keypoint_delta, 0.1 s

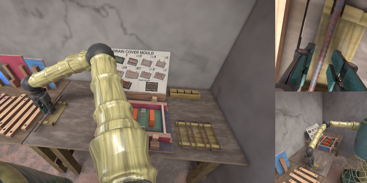R -580 691 564, 1 100 0, 100 -1 -8, 33. Base. Camera 1492, 2 67 75, 100 -3 0

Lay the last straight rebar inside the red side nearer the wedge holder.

R500504500500500500500501500 B500500500
